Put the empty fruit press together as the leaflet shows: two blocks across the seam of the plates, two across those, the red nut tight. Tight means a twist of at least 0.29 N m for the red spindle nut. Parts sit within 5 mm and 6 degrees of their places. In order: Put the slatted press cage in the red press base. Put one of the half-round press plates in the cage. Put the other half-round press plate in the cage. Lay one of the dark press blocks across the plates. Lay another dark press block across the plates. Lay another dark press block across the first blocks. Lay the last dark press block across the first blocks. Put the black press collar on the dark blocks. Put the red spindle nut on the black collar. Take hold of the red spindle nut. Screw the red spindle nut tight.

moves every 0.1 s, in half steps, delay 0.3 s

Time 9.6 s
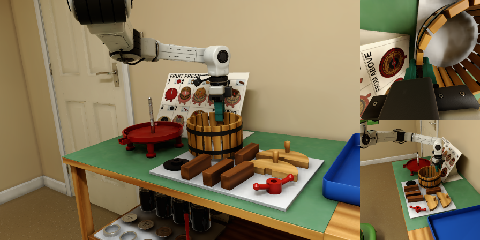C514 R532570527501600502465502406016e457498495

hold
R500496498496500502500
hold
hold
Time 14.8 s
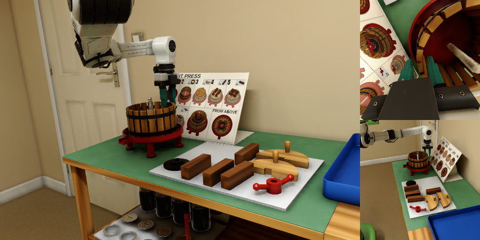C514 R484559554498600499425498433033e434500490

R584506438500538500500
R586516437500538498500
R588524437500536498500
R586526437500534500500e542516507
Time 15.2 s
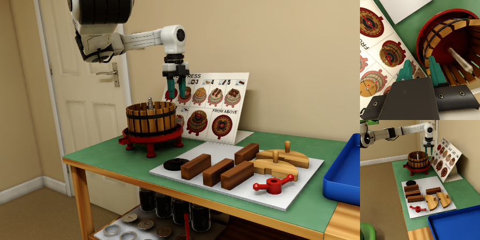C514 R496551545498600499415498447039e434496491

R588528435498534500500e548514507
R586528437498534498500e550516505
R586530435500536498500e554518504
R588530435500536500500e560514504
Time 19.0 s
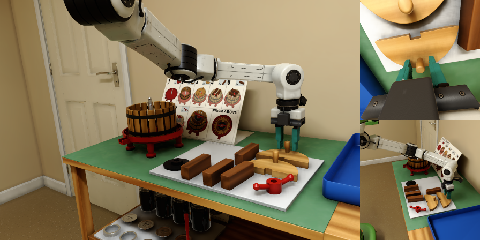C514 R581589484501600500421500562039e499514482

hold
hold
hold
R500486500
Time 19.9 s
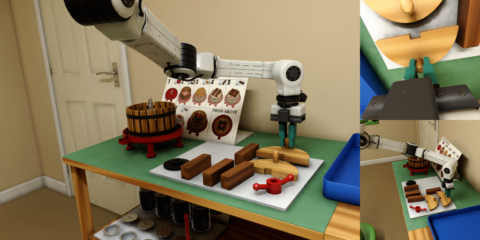C514 R581585484501600500421500562017e499513482

R500482500
R500492500
hold
hold
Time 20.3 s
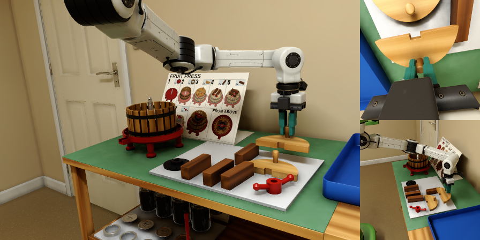C514 R581576484501600500421500562017e498508485

R490496504500494500500
R480490507500486500500
R466486511500478500500
R456482515500470500500
R447480518500464500500
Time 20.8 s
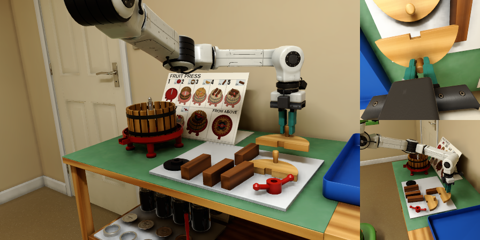C514 R580575484501600500420500560017e498508485

R443478520498462500500
R443480520498460502500
R443480520500460502500e446496512
R443478520500462500500e444494512
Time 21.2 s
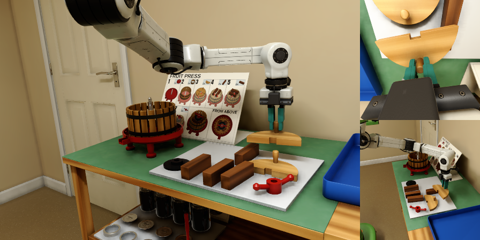C514 R571572487501600501409501542017e488508489

R441478522500462500500
R441480520500462502500
R443478520500462502500
R443478520498460500500
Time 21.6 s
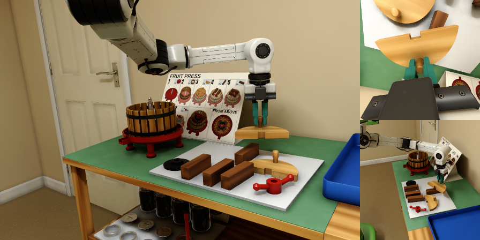C514 R559568491501600501401501514017e476508491

R443478520498460500500
R443478520500462500500
R443478520500462502500
R443480520500460502500
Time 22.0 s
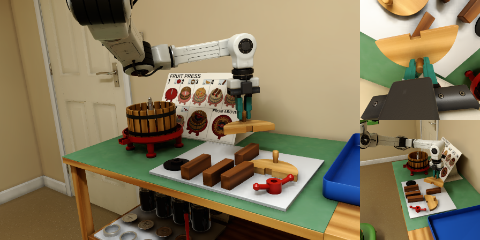C514 R548564495500600501401500489017e464509492

R443480520500460500500e448496494
R443478520500462500500
R443478520500462500500e448480498
R443478520500462500500e446472500
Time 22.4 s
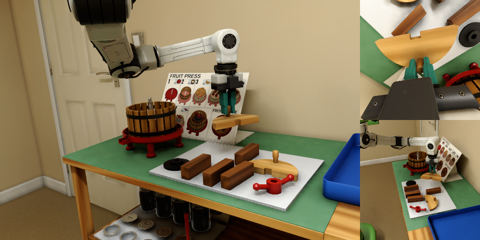C514 R535559500500600501410500457017e453510491

R441478520500462500500e448480494
R441478520498460500500e452492489
R443478520498460500500e452482491
R443478520500462500500e452466495
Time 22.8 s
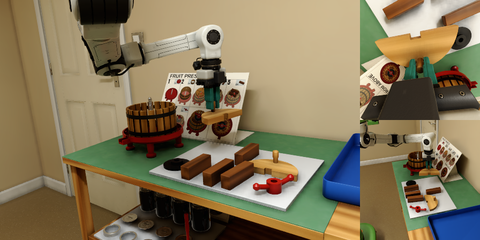C514 R522555505500600501425501433017e441506490

R443478520500462500500e452474491
R443480520500462500500e454488485
R443478520500462500500e456492483
R443478520500460500500e454470487
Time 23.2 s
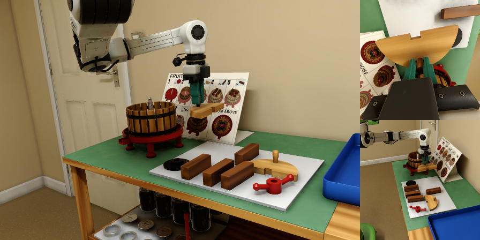C514 R510551509500600501448501415017e431502488

R441478520500460500500e454464487
R443478520498462500500e456476483
R443478520498462500500
R437476524500460502500
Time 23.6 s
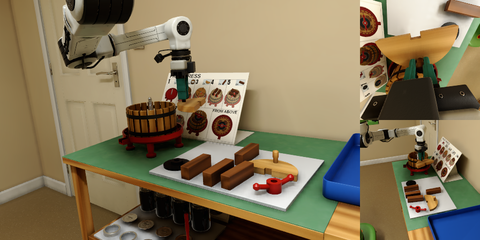C514 R498546513500600501475501403017e421498485

R429474526500460500500
R429474526500462500500e453468475
R433476524500462500500e459458479
R447482518500462500500e470470483
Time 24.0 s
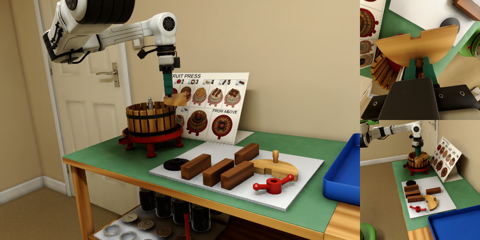C514 R485542518499600500504500400017e413495481

R464488513500462500500
R470494511500462502500
R468498511500462500500
R456502515502462500500
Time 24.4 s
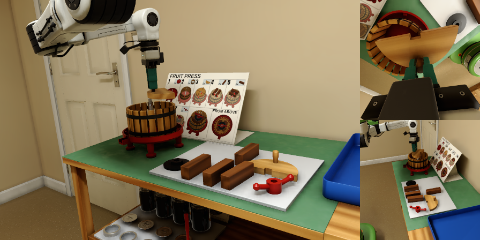C514 R471537523500600500532500405017e404489476

R447502518502466500500
R451502519500476500500
R464502513500484500500
R480500507500492500500
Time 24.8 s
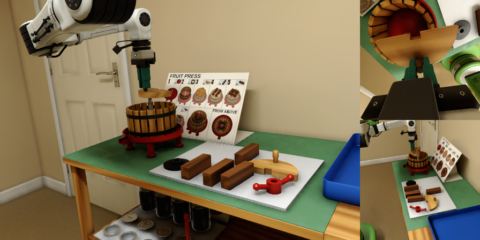C514 R464537526499600500557501418017e401489473

hold
hold
hold
R500512500500498500500e498500498
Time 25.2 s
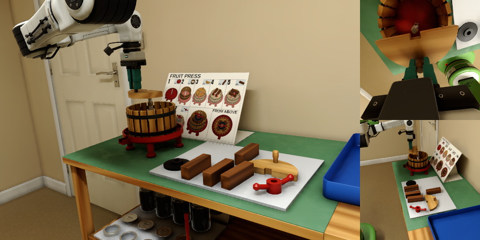C514 R456537529499600500568500427017e399490471

R500528500
R500540500
R500544498
R500548498
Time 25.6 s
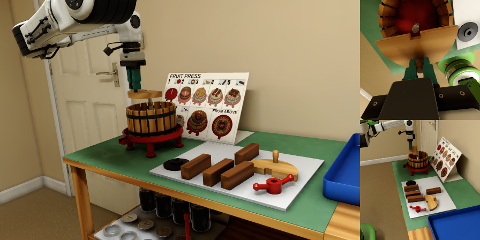C514 R456538529499600500568500427017e398490471

R500552500
R502560500
R500570500e504532492
R500574500e504534490
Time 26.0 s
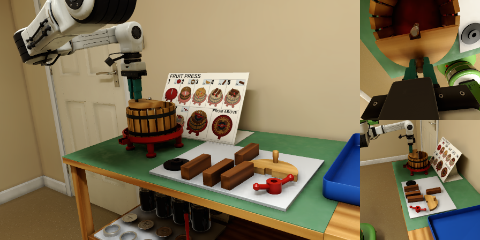C514 R455548529499600500569500427017e399495469

R500574500e506536490
R500566500e508532492
R502552498e506526492
R500534498e504518494
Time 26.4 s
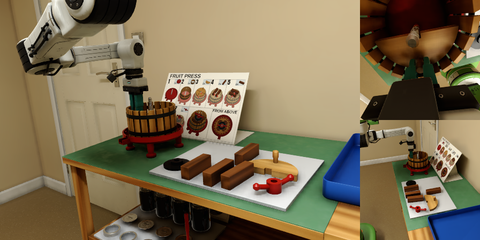C514 R455563529499600499568500427017e400502468

R500520500e502510496
R500508500
R500502500
hold
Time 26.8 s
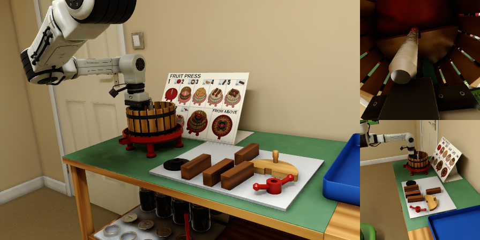C514 R456575529499600500568500427017e402508467

hold
R500500500500500500510
hold
hold
hold
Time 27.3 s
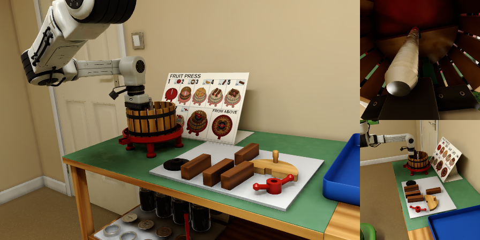C514 R456576529499600500568500427017e402509467

hold
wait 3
R500482500
R500460500
R500434500
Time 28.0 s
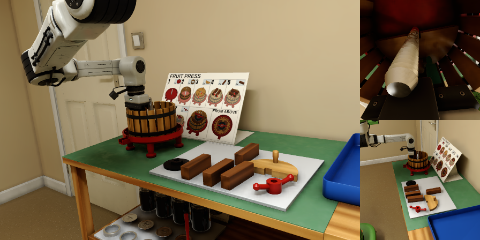C514 R456576529499600500568500427027e402509467

R500414498
R504400496e488448512
R512400492500500500511e492446514
R543428475500498500500e505466518
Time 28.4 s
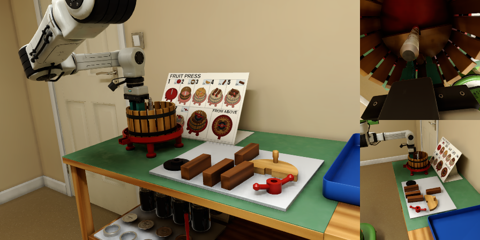C514 R456568529499600500568500427027e401505467

R573464456e517490521
R590494445498496500500e527510523
R594510443e537518527
R594522445500496500500e543524527
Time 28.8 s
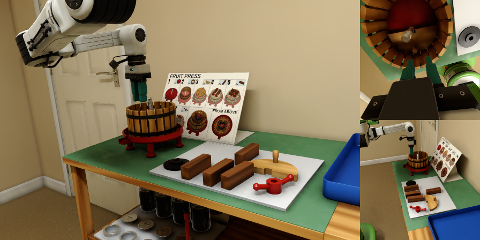C514 R462548525499600500569501428028e400496470

R592524445500496500500e547526527
R592524445500496498500e553528528
R592528445e559530528
R592530445500496500500e563528528
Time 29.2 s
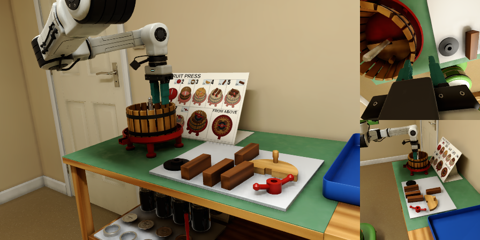C514 R481551514499600500571501430038e407499476

R592530445e569528528
R590530447500496500500e573530524
R590532447e575530520
R590532445500496498500e580530516
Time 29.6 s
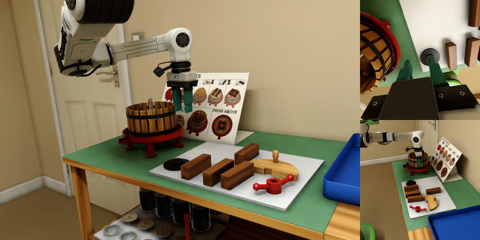C514 R501557502499600500573501432038e420505482

R590532445e584528514
R590530447500496498500e588526511
R592530447e590524507
R590530445500496500500e592524501
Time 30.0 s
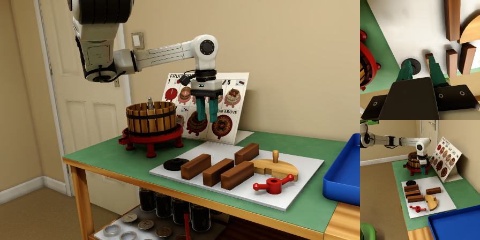C514 R520564490499600500575500434038e436511487

R590530447e592524495
R590530447500496498500e592520491
R590532447e590518487
R584528448500498498500e587516483
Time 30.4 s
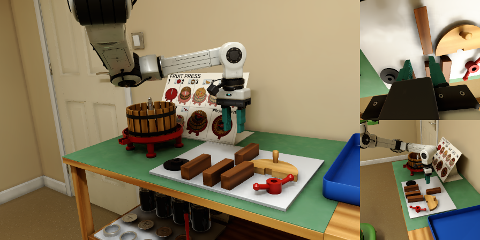C514 R540571479499600500577501436038e456516488

R575526454500498500500e579512480
R557518466500498500500e559508484
R537512477500498498500e536506487
R518506489e516502494
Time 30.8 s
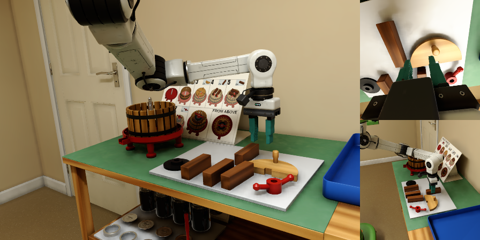C514 R558577468500600500578500437038e475520486

Re504500498
hold
hold
R498508500
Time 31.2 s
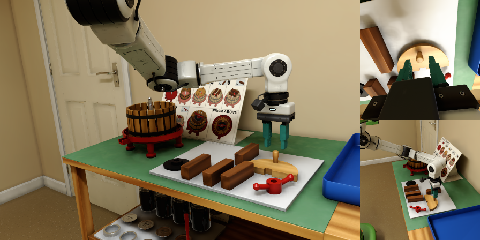C514 R565580464500600500579500438038e485521483

R500520502
R500532502
R500536500
R498530500
R498522500
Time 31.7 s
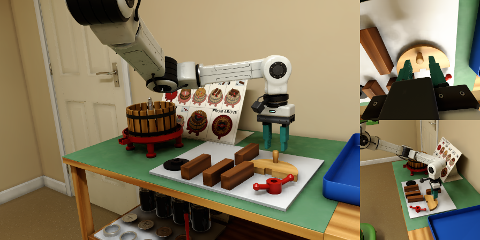C514 R565582464500600500579500438038e484522482

R500512500
hold
hold
R500498500500500500462
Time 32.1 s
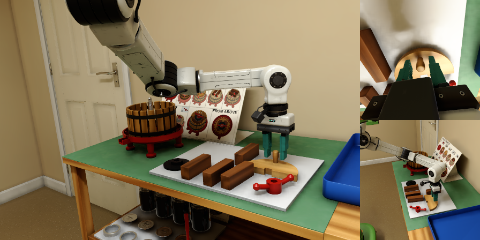C514 R565588464500600500579500438038e484525481

hold
hold
hold
hold
hold
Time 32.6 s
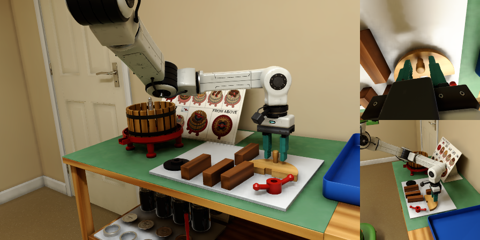C514 R565589464500600500578500438037e484525480

hold
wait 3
R500486500
R500470500
R500452500
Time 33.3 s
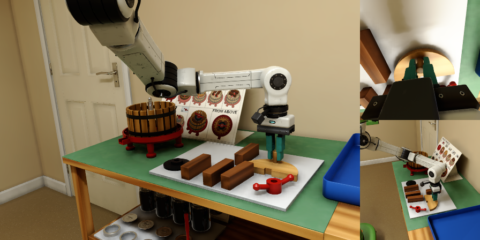C514 R565589464500600500579500438017e484525480

R500444498e504474516
R500452498
R500466500
R500482500
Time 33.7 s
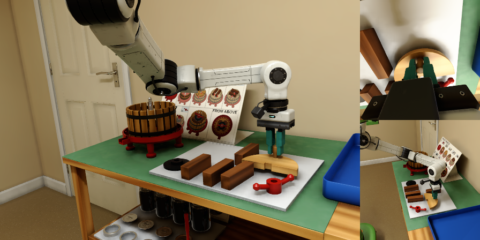C514 R565583464500600500579500438017e484524482

hold
hold
hold
R488492510
